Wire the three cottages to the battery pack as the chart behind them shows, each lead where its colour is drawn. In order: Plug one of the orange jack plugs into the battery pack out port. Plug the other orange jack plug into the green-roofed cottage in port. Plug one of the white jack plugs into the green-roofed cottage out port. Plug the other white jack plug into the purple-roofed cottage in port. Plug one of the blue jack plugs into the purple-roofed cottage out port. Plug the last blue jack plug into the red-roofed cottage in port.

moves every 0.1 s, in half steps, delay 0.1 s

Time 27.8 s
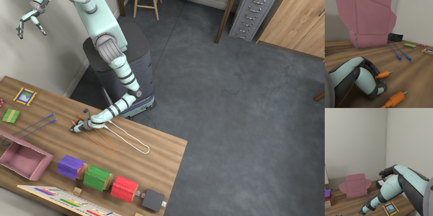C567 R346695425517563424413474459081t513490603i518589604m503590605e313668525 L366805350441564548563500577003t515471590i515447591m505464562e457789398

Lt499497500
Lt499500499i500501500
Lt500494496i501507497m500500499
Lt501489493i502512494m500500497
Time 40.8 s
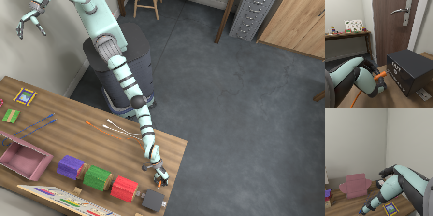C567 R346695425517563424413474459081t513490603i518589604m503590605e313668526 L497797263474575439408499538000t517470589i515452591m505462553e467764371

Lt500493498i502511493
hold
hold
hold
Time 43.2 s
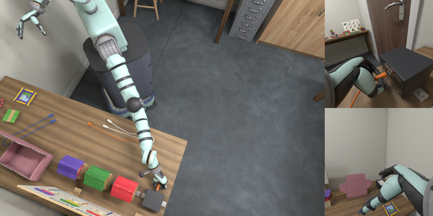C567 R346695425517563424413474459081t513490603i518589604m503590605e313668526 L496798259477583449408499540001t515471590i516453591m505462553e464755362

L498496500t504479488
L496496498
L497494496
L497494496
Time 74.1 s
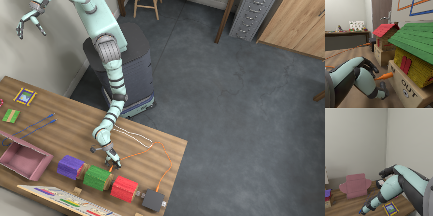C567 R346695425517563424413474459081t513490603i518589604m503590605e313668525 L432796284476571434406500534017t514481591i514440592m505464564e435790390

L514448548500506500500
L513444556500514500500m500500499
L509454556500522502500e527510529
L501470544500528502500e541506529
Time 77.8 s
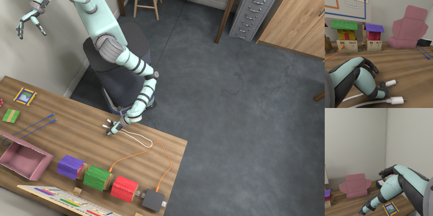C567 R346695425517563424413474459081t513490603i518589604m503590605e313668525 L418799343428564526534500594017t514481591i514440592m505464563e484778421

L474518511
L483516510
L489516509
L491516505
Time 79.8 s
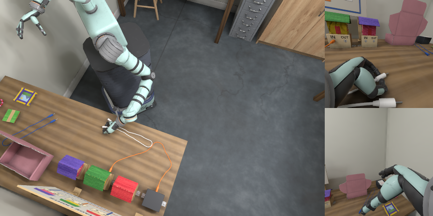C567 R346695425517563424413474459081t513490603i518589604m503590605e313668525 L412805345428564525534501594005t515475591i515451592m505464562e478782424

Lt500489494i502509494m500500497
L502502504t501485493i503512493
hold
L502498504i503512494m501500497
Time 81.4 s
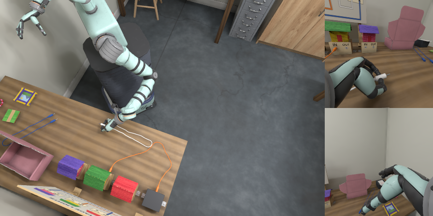C567 R346695425517563424413474459081t513490603i518589604m503590605e313668525 L412796345428564526534500594002t515472590i516453591m506462553e482780422

hold
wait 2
L502496496500494500500t502492497i501508495
L503496490500488498500t502491497i502509495
L506496485500482498500t502490496i502510494
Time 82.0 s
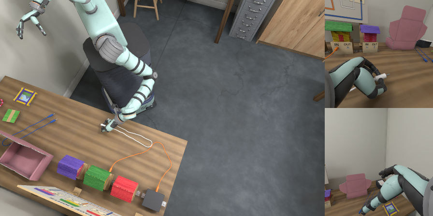C567 R346695425517563424413474459081t513490603i518589604m503590605e313668525 L412796344427564523531500595002t515472589i515453591m506462552e481780422

L509496477500474498500
L510494471502466498500t502490496i500511493
L512496467502464498500t502489495i499512492e481514506
L512496467500464496500t503487494i501514491e484510500
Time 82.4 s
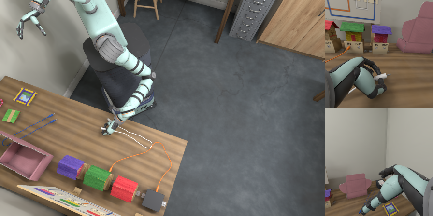C567 R346695425517563424413474459081t513490603i518589604m503590605e313668525 L414795337425565509510498600002t515472590i516453591m506462552e479782423

L510496467500462496500t503484492i503515490e486510496
L510494467500462496500t503482491i504517488e481512494
L510494467500464496500t503480489i504518486e477516491
L508496467500462496500t504479487i505520483e477514487
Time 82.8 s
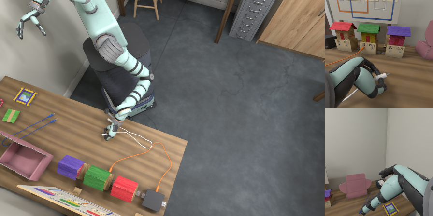C567 R346695425517563424413474459081t513490603i518589604m503590605e313668525 L416795329427567488482497598001t515471590i516453592m506462552e475784422

L508498467500462496500e476514481
L508494467500462496500e468516480
L508496467500462496500e465518476
L508496465500464496500e453522474
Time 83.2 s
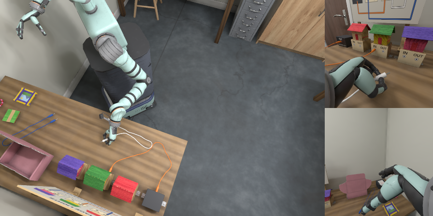C567 R346695425517563424413474459081t513490603i518589604m503590605e313668525 L418795320435569469454497589001t517471590i515453592m506462552e470787418

L508496465500464496500e441524475
L508496467500462496500e450516468
L508496467500462496500e452512464
L508494465500462496500e440514464
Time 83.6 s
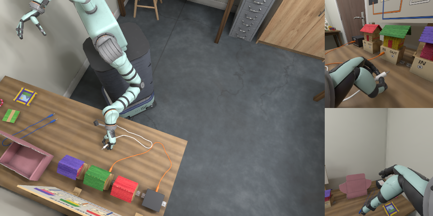C567 R346695425517563424413474459081t513490603i518589604m503590605e313668525 L420795311448571453431498573001t517471590i515453592m506462552e460791412

L508494465502462496500t501480488e430512463
L507496463502462496500e428510461
L505498460500464496500e420506460
L503498462500468496500
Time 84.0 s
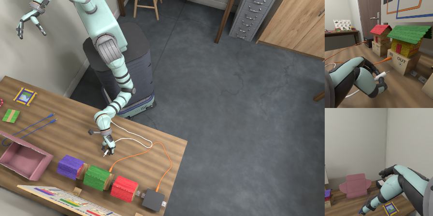C567 R346695425517563424413474459081t513490603i518589604m503590605e313668525 L423795302464572441414498550000t517471590i515453592m506462552e446793404

L498500464500474496500
L496504463500482498500
L494506467500490498500
L493506473
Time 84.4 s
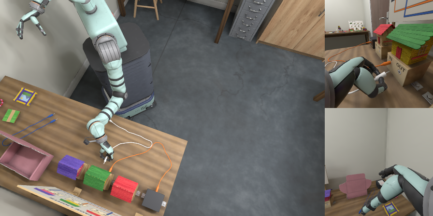C567 R346695425517563424413474459081t513490603i518589604m503590605e313668525 L422796293476573436406500535000t517471590i515453592m506462552e434793396

L492504479
L495500489t501482490i505519484
Lt500486493i504516488
L500496502t500490496i503513491m500499499
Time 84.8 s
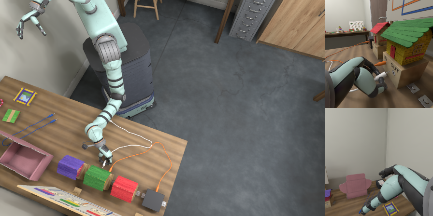C567 R346695425517563424413474459081t513490603i518589604m503590605e313668525 L421797289477573436406500534001t517471590i515453592m506462552e432791392

Lt500492497i503511492
hold
Lm500501500
hold
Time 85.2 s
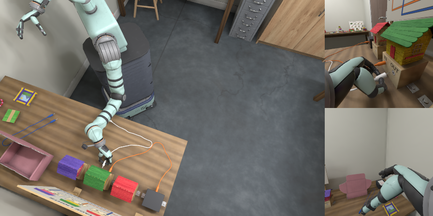C567 R346695425517563424413474459081t513490603i518589604m503590605e313668525 L421797289477573436406500534002t516472590i515453591m506461552e432791392

L502496502502502500500
L502496502504504498500
L502496502508508497500
L500496502513512495500
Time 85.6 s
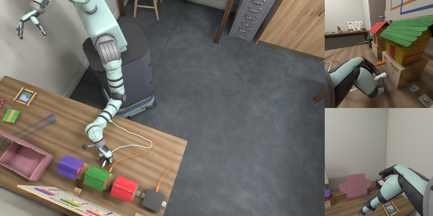C567 R346695425517563424413474459081t513490603i518589604m503590605e313668525 L421798289476575439407500537001t516472590i515453591m506462552e432791392

L500496502515512496500
L500496502515512496500
L500496500511508495500
L502496500504504497500
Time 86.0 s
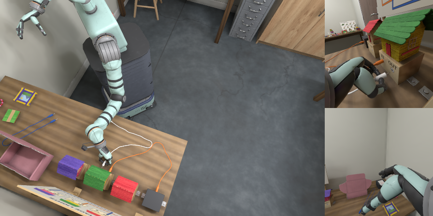C567 R346695425517563424413474459081t513490603i518589604m503590605e313668525 L421798289474582449411499545001t516472590i515453591m506462552e432790389

L502496502502502500500
hold
L500496504500500500500
hold
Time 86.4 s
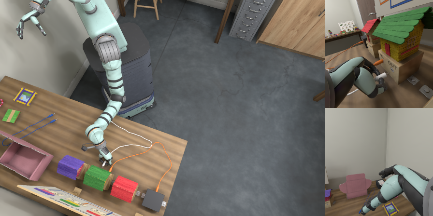C567 R346695425517563424413474459081t513490603i518589604m503590605e313668525 L421798289474583451411499546001t516472590i515453591m506462552e432789388

hold
hold
L500496500498496500500
L498496498498492500500
L498496498498492502500
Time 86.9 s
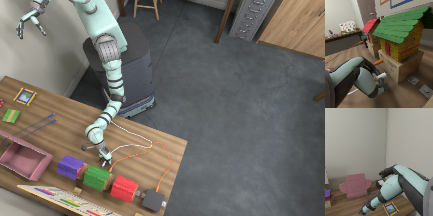C567 R346695425517563424413474459081t513490603i518589604m503590605e313668525 L421798289474583450411499545001t516472590i515453591m506462552e432789388

L500494498498492502500e497496496
L498494498498494500500
L498496498
L498496496
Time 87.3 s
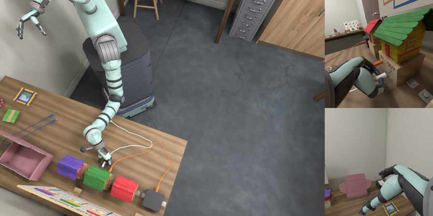C567 R346695425517563424413474459081t513490603i518589604m503590605e313668525 L420798288477582448408499540001t516472590i515453591m506462552e430788387

L498496496
L498496496
L498496496
hold
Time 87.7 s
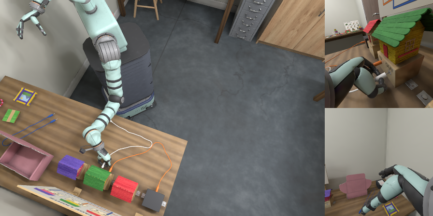C567 R346695425517563424413474459081t513490603i518589604m503590605e313668525 L420798287477582448408499539002t516472590i516453591m506462552e430788386

L498496500t501489495i503513491m500500501
Lt501486494i503515489
Lt502484492i504516487
Lt502482491i504518486
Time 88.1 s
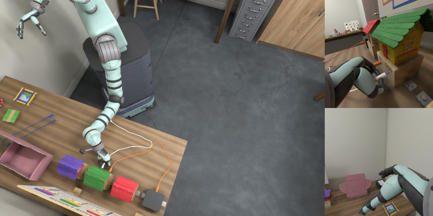C567 R346695425517563424413474459081t513490603i518589604m503590605e313668525 L420798286477582448408499539001t515472590i516453591m506462552e430788386

Lt503480489i505519483
Li505519484
L496496498t502483491i504518485
L497496494t502484492i504517487
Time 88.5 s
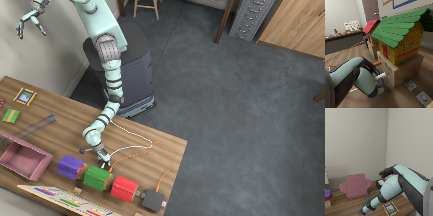C567 R346695425517563424413474459081t513490603i518589604m503590605e313668525 L420798286477582448408499539001t515471590i516453591m506462553e430788386

L495496493t502485493i504516488
L495498493t502486493
Lt503486494i504515489
Lt502490496i502512492
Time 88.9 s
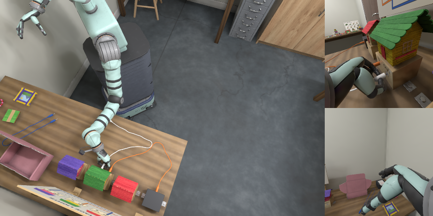C567 R346695425517563424413474459081t513490603i518589604m503590605e313668525 L419798285477582448408500539001t514471590i516453591m506462553e429787385

Lt501496499i501504498
Lt500501500i499500500
Lt500501500i499499500
L498498498t500502500i499498500
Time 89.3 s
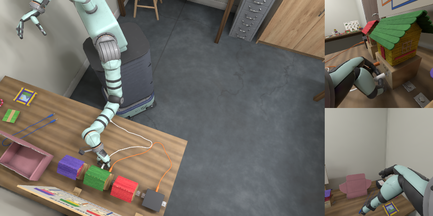C567 R346695425517563424413474459081t513490603i518589604m503590605e313668525 L419798285477582447408500539003t514473590i515452592m506462553e429787384

Lt500502500
Lt500504500i500497499
Lt500503500
Lt501500500
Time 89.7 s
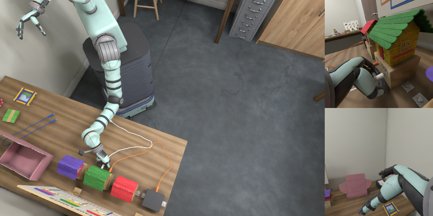C567 R346695425517563424413474459081t513490603i518589604m503590605e313668525 L419798284477582448408499539007t514476590i515449591m506462553e429787384

Li500497500m500501504
Lm500502506
L503496506496498502500m500501506
L505496513492498503500i500500501m500500503
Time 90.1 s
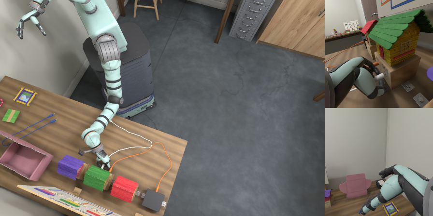C567 R346695425517563424413474459081t513490603i518589604m503590605e313668525 L419798284477582447408499539007t515475590i515446591m506464557e429787384

L506496521485496506500m500500502
L509498525481492508500m499500503
L508498521483494506500
L504496515490496503500m500499502
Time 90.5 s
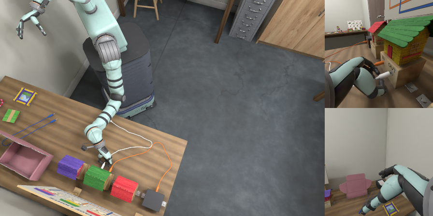C567 R346695425517563424413474459081t513490603i518589604m503590605e313668525 L420798288476574437407499536007t515475590i515446592m505464561e432790390

L503498508494498501500m500499502
hold
hold
Lt500498501i500503500
Lt500496501i500505500
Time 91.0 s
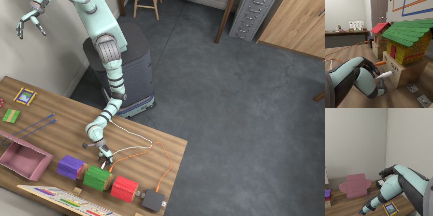C567 R346695425517563424413474459081t513490603i518589604m503590605e313668525 L421798289476571434406500535008t515475590i515446592m505463563e433791393

Li500505500
Lt500497500i501505500
Lt500498500i501505500
Lt500498500i501505500
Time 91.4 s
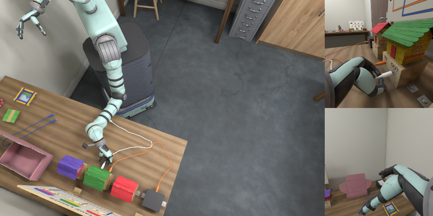C567 R346695425517563424413474459081t513490603i518589604m503590605e313668525 L421798289476571434406500535001t515471591i516452592m505463563e433791393

Lt500497500i500501500
Lt501495497i501506496m500500499
Lt501489494i502512493m500500497
Lt502485491i503516490
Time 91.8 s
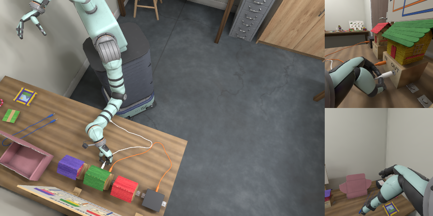C567 R346695425517563424413474459081t513490603i518589604m503590605e313668525 L421798289476571434406500534000t515469591i516454592m505463562e433791393

Lt501488493i502513492m500500497
L500496500t501489494i502511493m500500497
L498496496t502488493i503513492
L497496494t502486492i503514491m500500497
